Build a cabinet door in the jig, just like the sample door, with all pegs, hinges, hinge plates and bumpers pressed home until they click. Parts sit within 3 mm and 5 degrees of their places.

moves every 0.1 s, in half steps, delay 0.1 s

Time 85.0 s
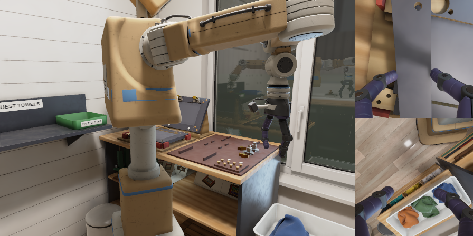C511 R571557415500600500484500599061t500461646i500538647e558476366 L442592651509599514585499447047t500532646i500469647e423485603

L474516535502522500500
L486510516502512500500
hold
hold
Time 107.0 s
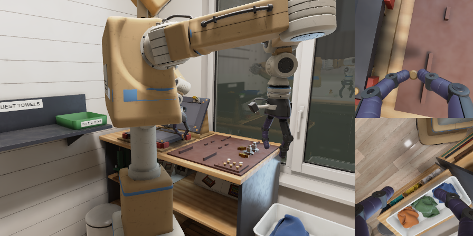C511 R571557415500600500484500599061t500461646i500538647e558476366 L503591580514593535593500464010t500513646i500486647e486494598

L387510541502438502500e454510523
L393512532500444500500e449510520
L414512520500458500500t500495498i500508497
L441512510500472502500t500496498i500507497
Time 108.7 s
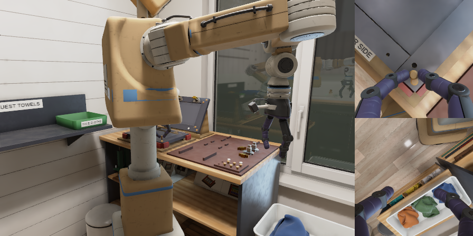C511 R571557415500600500484500599061t500461646i500538647e558476366 L479595588496592538600501508010t500513646i500486647e475497603

L498506520
L498504508
L498504500
L498506498
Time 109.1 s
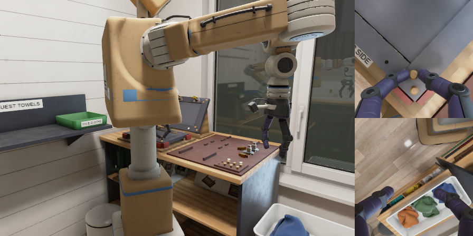C511 R571557415500600500484500599061t500461646i500538647e558476366 L479596591497592538600501508010t500513646i500486647e471497604

L498506498
L498506498t500497499i500503499
Lt500499500i500501500
L498500500t500501500i500499500
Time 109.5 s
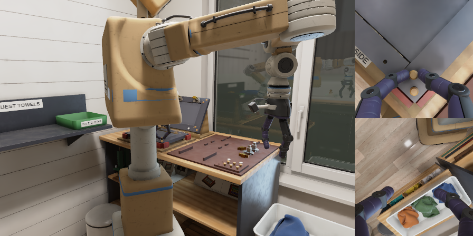C511 R571557415500600500484500599061t500461646i500538647e558476366 L479598591497592538600501508011t500513646i500486647e471498604

Lt500503500i500497500
Lt500503500
hold
Lt500502500
hold
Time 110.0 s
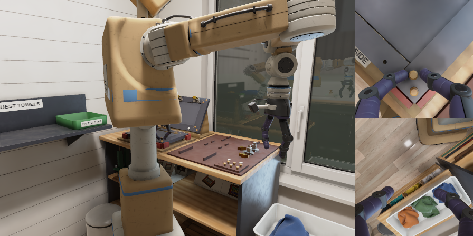C511 R571557415500600500484500599061t500461646i500538647e558476366 L479598591497592538600500508018t500518646i500483647e471498604

L498496498
L498490498
L498482500
L498480500
L498482500
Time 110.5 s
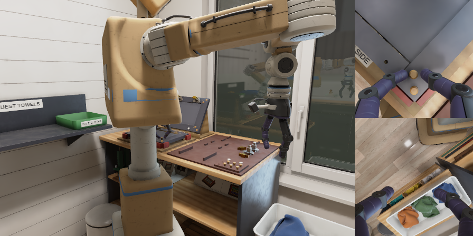C511 R571557415500600500484500599061t500461646i500538647e558476366 L479596591497592538600500508018t500518646i500483647e470497604

L498488498
hold
hold
hold
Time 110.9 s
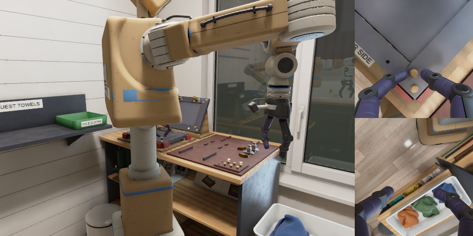C511 R571557415500600500484500599061t500461646i500538647e558476366 L479594591497592538600500508018t500518646i500483647e471496604

Lt500494500i500505500
hold
Lt500494500i500505500
Lt500494500i500505500
Lt500494500i500505500
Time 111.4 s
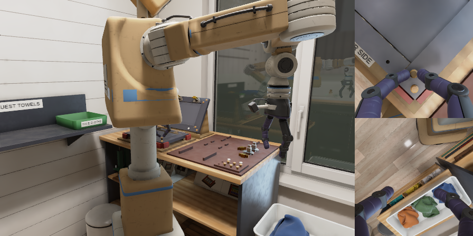C511 R571557415500600500484500599061t500461646i500538647e558476366 L479594591497592538600501508007t500511646i500488647e471496604

Lt500494500i500505500
Li500506500
Lt500496498i500506498
L498502500t500487493i500519490
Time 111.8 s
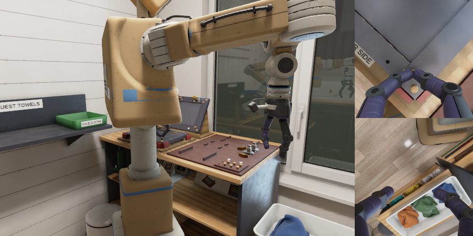C511 R571557415500600500484500599061t500461646i500538647e558476366 L479594591497592538600501508000t500506647i500492648e471496604

L498510500t500492496i500512494
L498518500500500498500t500495499i500506498
L498522498t500493497i500509496
L500522498t500493497
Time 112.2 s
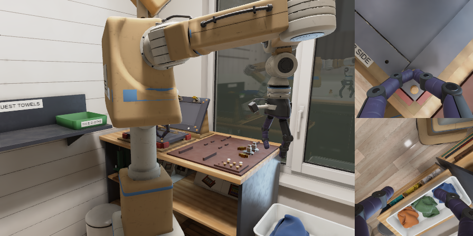C511 R571557415500600500484500599061t500461646i500538647e558476366 L479597591497592538600500508000t500505646i500492647e471498604

L500524498
L498520498
L498520498
hold
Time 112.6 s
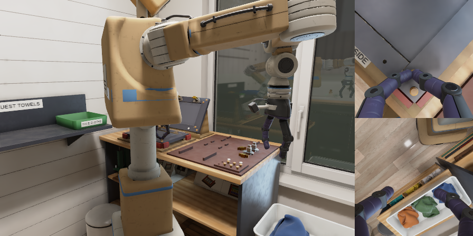C511 R571557414500600500484500599061t500461646i500538647e558476366 L479598591497592539600500507000t500504645i500491646e471499604

hold
L498524498e489518502
L497528495
L497530495
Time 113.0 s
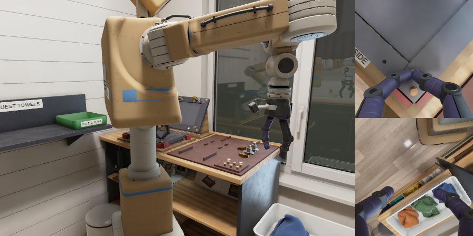C511 R571557414500600500484500599061t500461646i500538647e558476366 L479598591497592539600500507000t500504645i500490646e470500604

L497526495
L497510497t500500499i500507499
L497500503500500500500t500502501i500505500
Lt500505501i500501501
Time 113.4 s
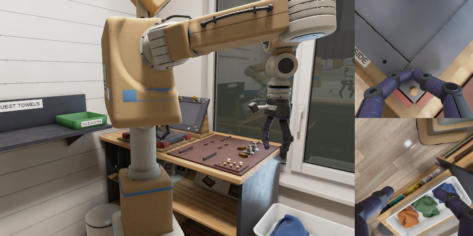C511 R571557415500600500484500599061t500461646i500538647e558476367 L479598591497592539600500507000t500505645i500491646e470500604

hold
hold
hold
hold
L497494495498500500500t500511500i500490499
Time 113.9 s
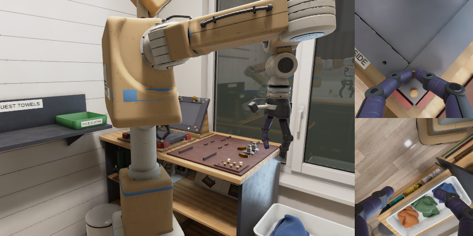C511 R571557415500600500484500599061t500461646i500538647e558476366 L479598592497592540600500507002t500509646i500490647e471500603

L498486489496500499500i500488499
L511474486496506499500t500508500i500490500
L530466482498514500500i500496500
L562472466500528500500e572482481
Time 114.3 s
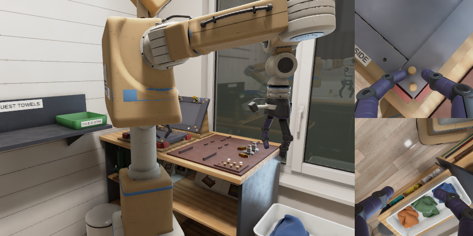C511 R571557415500600500484500599061t500461646i500538647e558476366 L482594589499593537600500503022t500519646i500480646e472498604

L588482451500540500500i500501500e598484462
L605492439500548500500e603492448
L606498435500550500500e583504446
L603500428500552500500e570510450
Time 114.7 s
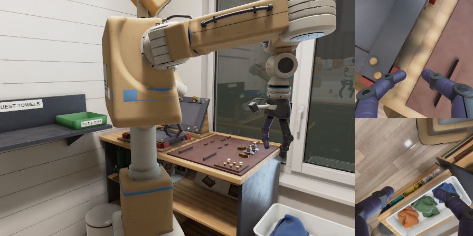C511 R571557415500600500484500599061t500461646i500538647e558476366 L502592578510593536596500472022t500519646i500481646e491496594

L600502423500554498500
L599504419498556498500
L595506418498554498500
L593506418498554500500
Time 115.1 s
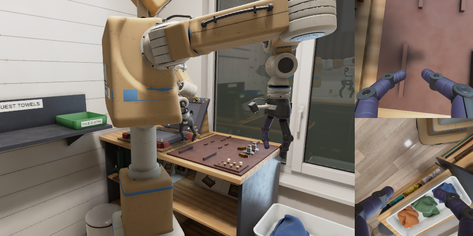C511 R571557415500600500484500599061t500461646i500538647e558476366 L523594562523593529578500438021t500519646i500481646e503498584

L592506413498554500500
L588508413498552498500
L585508408498552498500e536502446
L582510403498554498500e535502442
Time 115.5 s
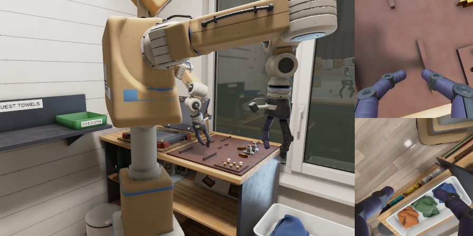C511 R571557415500600500484500599061t500461646i500538647e558476366 L543596543532593519550501413021t500519646i500481646e511499573

L578510404498554498500
L571514407498550498500
L561514415498544498500
L542514435498534498500
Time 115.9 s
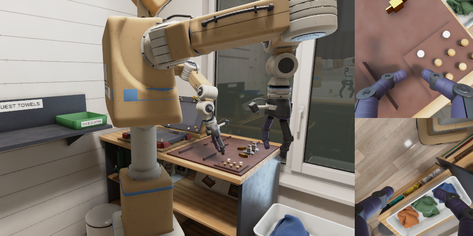C511 R571557415500600500484500599061t500461646i500538647e558476366 L558599523536593507518500402021t500519646i500481646e517501560

L526514456498524498500
L510508480
L501502494498504500500
hold
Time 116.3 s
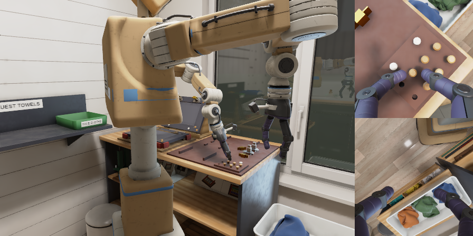C511 R571557415500600500484500599061t500461646i500538647e558476366 L562601517537593502507500400021t500519646i500481646e518502556

hold
hold
hold
L497498503
hold
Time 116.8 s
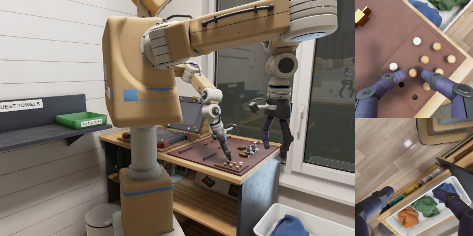C511 R571557415500600500484500599061t500461646i500538647e558476366 L562601517537593502507500400021t500519646i500481646e518502556

hold
hold
L496506501
L495514503
L498520502
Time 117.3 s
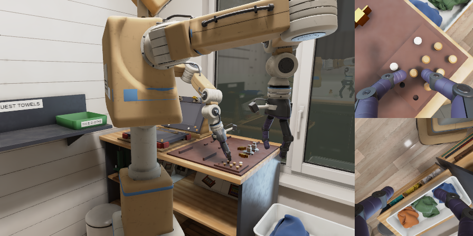C511 R571557415500600500484500599061t500461646i500538647e558476366 L561603517537593502507500400021t500519646i500481646e518503556

L500518502
L498514502
L496510501t500495500i500504500
L496504501500500498500
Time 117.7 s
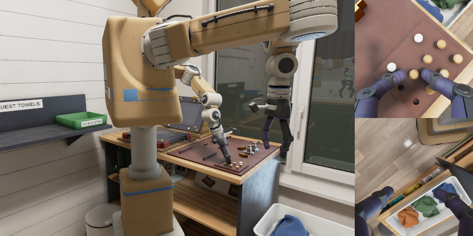C511 R571557415500600500484500599061t500461646i500538647e558476366 L562606518537593502507500400020t500518646i500482646e517506555

Lt500495500i500504500
Lt500499500i500501500
Lt500489496i500516494
Lt500482492i500525488
L498498502t500486494i500520491
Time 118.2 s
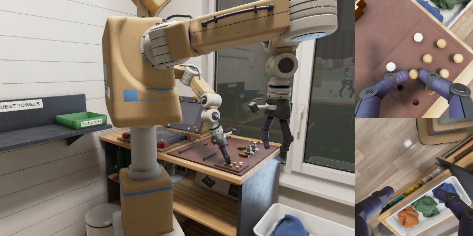C511 R571557415500600500484500599061t500461646i500538647e558476366 L562607517538593502507500400009t500513646i500487646e517506555

L498490502t500492497i500510496
L498482502t500495498i500507498
L498470502i500506498
L497464505500498500500t500496498
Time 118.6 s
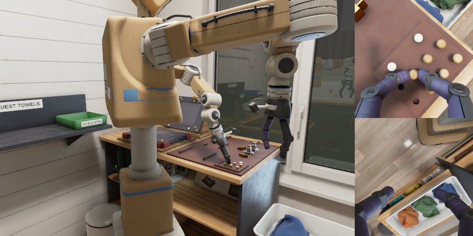C511 R571557415500600500484500599061t500461646i500538647e558476366 L562605518538593502507500400009t500513646i500487646e517505555

L489464522500490500500
L478468546500482500500
L463474576500472500500
L454478601500462500500t500494498i500509496
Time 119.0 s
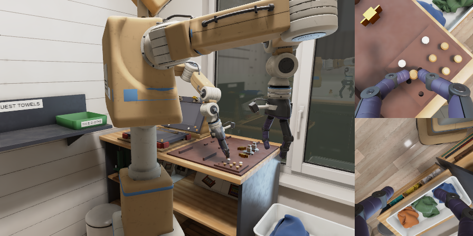C511 R571557415500600500484500599061t500461646i500538647e558476366 L560599522538593505513500401010t500513645i500486646e517501560

L449482616500456502500t500492497i500512495
L447484622502454502500t500491496i500513494
L447486622502452500500t500489495i500515493
L446490619502452500500t500488495i500517492
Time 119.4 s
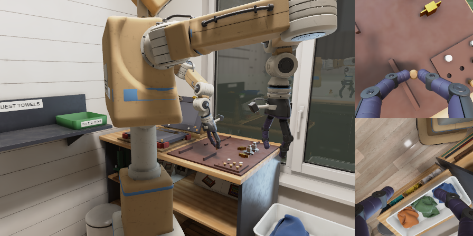C511 R571557415500600500484500599061t500461646i500538647e558476366 L549595548534593517544500410009t500513645i500487646e507497579

L446492619500454500500t500487495i500518492e448484562
L446492619500454500500t500489495i500516493
L447492622500452500500t500494498i500510497
L447494622502454502500t500495498i500507497
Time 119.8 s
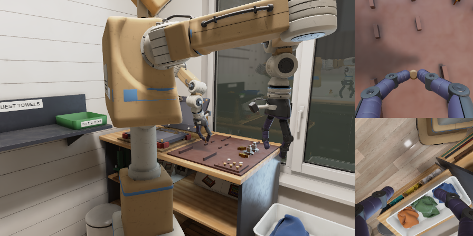C511 R571557415500600500484500599061t500461646i500538647e558476366 L540593569528593525568499427008t500513645i500487645e498495589

L448494620502454502500
L448494620500454500500t500495498
L448494620500454500500t500496498i500508497
L448496620502454500500
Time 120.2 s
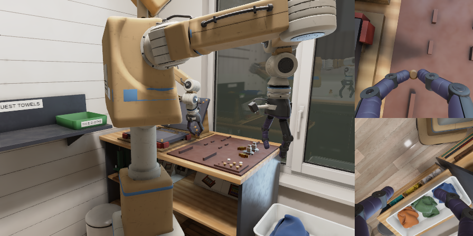C511 R571557415500600500484500599061t500461646i500538647e558476366 L529593594518593533588500453010t500513646i500486646e484493599

L451500614502456500500t500494498i500509497
L456502601500460500500e473498511
L468504575500470500500t500493497i500511496
L477506552502480500500t500494498i500509497
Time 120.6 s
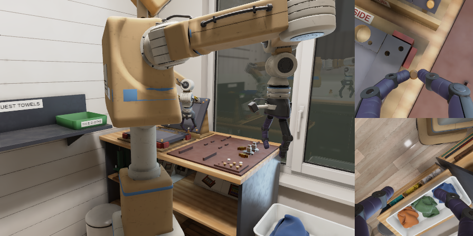C511 R571557415500600500484500599061t500461646i500538647e558476366 L518593620505593537599500486009t500513646i500487646e474492604

L487504524502490500500i500510496
Li500509497
Lt500495498i500508497
hold
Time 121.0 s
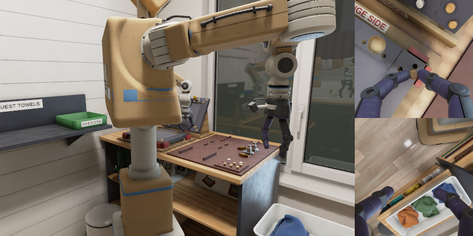C511 R571557415500600500484500599061t500461646i500538647e558476366 L516594625503593537600500492009t500513646i500487646e473493604

hold
Li500507497
L499496496
L501496494
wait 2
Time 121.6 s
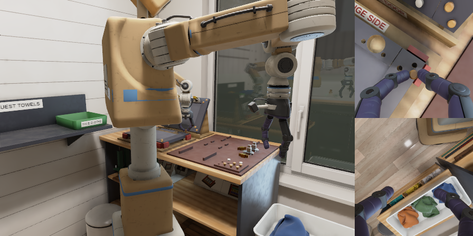C511 R571557415500600500484500599061t500461646i500538647e558476366 L516594624503593537600500492010t500513646i500487646e474493604

hold
L499498506
L499500514
L501504516
L499506512
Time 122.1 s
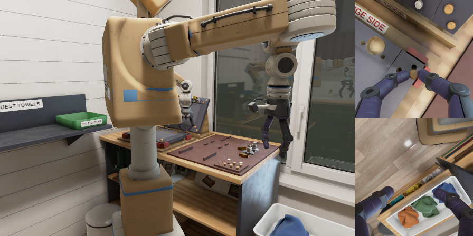C511 R571557415500600500484500599061t500461646i500538647e558476366 L516595626503593538600500492010t500513646i500487646e474493604

L499506506
L498504500
L498504498
L498504500
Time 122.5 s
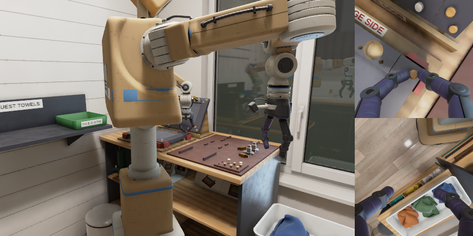C511 R571557415500600500484500599061t500461646i500538647e558476366 L517597628503593537600500492010t500513646i500487646e474494603

L498504500
L497504497t500496498i500506498
L497502497t500499499i500502499
L498500498t500501500i500499500
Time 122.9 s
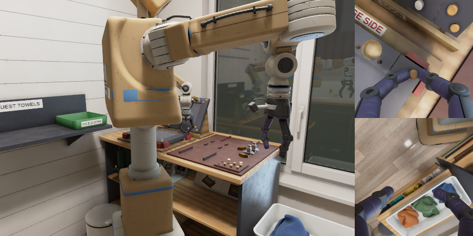C511 R571557415500600500484500599061t500461646i500538647e558476366 L517598628503593538600500492010t500513646i500486646e475495603

Lt500502500i500498500
Li500498500
L498490500
L498482500
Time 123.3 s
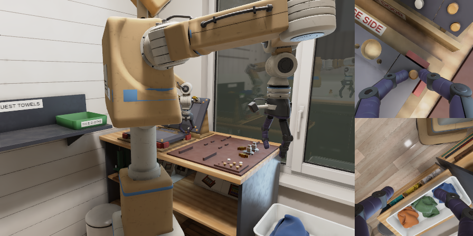C511 R571557415500600500484500599061t500461646i500538647e558476366 L517598628503593537600500492014t500515645i500484646e475495603

L498476498t500502500
L498480498i500499501
L498486498
hold
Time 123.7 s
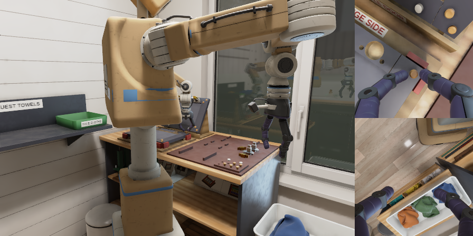C511 R571557415500600500484500599061t500461646i500538647e558476366 L517595628503593538600500492016t500517645i500484646e474493603

hold
hold
Lt500496501i500505500
hold
Lt500496500i500505500
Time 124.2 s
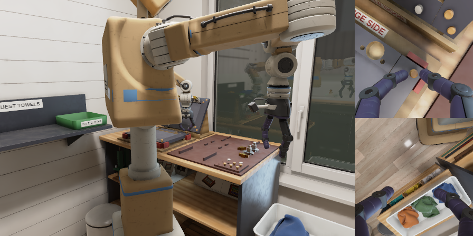C511 R571557415500600500484500599061t500461646i500538647e558476366 L517595628503593537600500492012t500514646i500486647e474493604

Lt500494500i500505500
Lt500494500i500505500
Lt500495500i500505500
Lt500495500i500506500
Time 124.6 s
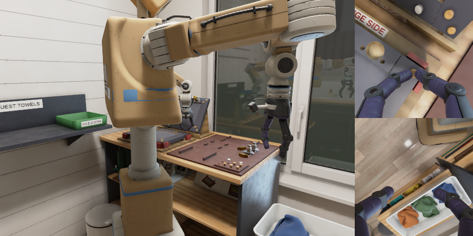C511 R571557415500600500484500599061t500461646i500538647e558476366 L517595628503593537600500492000t500508646i500491647e474493604

Lt500496498i500506497
L498502500t500494497i500508496
L498510500t500496498i500506497
L498516500t500496499
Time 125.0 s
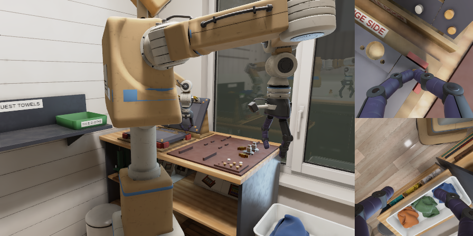C511 R571557415500600500484500599061t500461646i500538647e558476366 L517595628503593538600500492000t500506646i500493646e474494603

L496520499t500494498i500509497
L494520499
L495524497t500493497
L494528499
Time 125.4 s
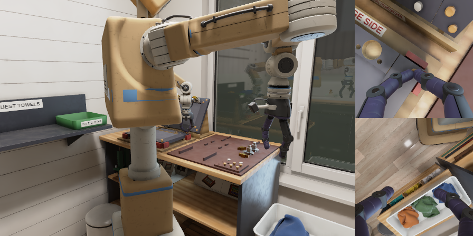C511 R571557414500600500484500599061t500461646i500538647e558476366 L517597627503592538600500492000t500507646i500492647e475495603

hold
L494526499
hold
hold
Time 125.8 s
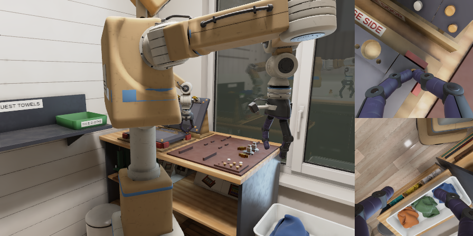C511 R571557415500600500484500599061t500461646i500538647e558476367 L517598627503592539600500492000t500506645i500491647e475496603

L494516501
L496502501i500514495
L495502503t500494498i500515494
L497504505t500493497i500516493
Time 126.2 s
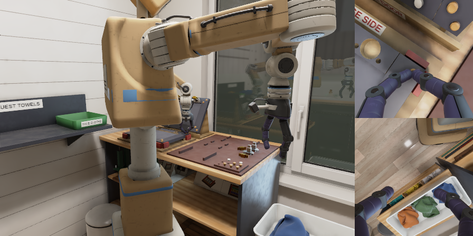C511 R571557415500600500484500599061t500461646i500538647e558476366 L517598627503593538600500492000t500505645i500491648e475496603

L495504505t500492497i500517493
L491506502t500491496i500518492
R498498502 L490506500t500490496i500519491
L491506496500500500500t500489495i500520490
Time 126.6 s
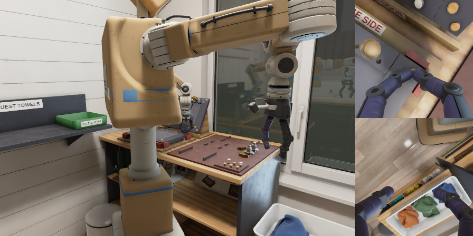C511 R571557415500600500484500599061t500461646i500538647e558476366 L517598627503593538600500492000t500505645i500491648e475496603

L495508495t500488494i500521489
L497508493t500487494i500522489
L501508494i500524488
L503508497t500486493i500525487
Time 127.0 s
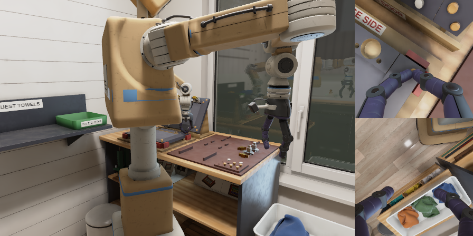C511 R571557415500600500484500599061t500461646i500538647e558476366 L517598627503592538600500492000t500505645i500491648e475496603

L504510499t500485492i500526486
L502510502t500484492i500528485
L499510504i500529484
L497510505t500483491i500530483
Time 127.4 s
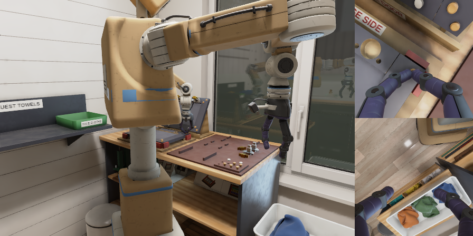C511 R571557415500600500484500599061t500461646i500538647e558476366 L517598627503592538600500492000t500504645i500490648e476496602

L496512501t500482490i500531482
L496514499i500532481
Lt500481489i500533480
Lt500480489i500534479
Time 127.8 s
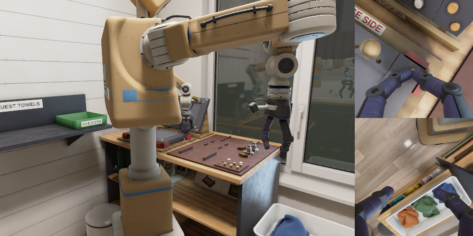C511 R571557415500600500484500599061t500461646i500538647e558476366 L517598627503592538600500492000t500504645i500490648e475496603

L496514499t500479488i500535478
Li500536477
L496516499t500478487i500537476
L497520497t500477486i500538475
L497526497i500539474
Lt500476485i500540473
L497524497
L497508497t500485490i500530481
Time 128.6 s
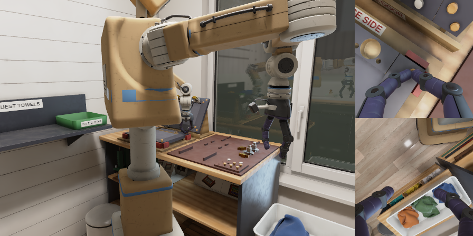C511 R571557414500600500484500599061t500461646i500538647e558476367 L517599627503592539600500492000t500504645i500490648e476496602

L497488495t500502498i500509494
L501472484498508500500t500514501i500493499
L509458465500516498500t500515502i500489500
L515464432500528500500t500512502e502476502
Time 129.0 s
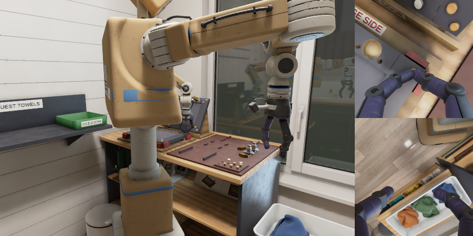C511 R571557416500600500484500599061t500461646i500538647e558476366 L518596626504593538599500489005t500512645i500490645e473493604

L525478403500540500500t500504501e520484494
L534490387500550500500i500498500
L540498382500554500500
L538500381498554502500
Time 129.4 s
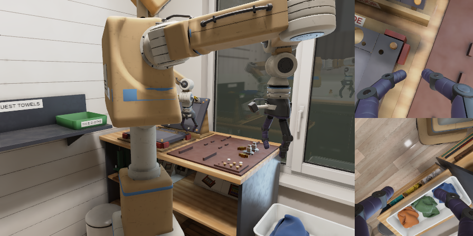C511 R571557415500600500484500599061t500461646i500538647e558476366 L523592609514592536593500464022t500520646i500481647e476491603

L538502379498554500500
L537502377498556500500
L536504379500554500500
L538504379500554500500e565510457
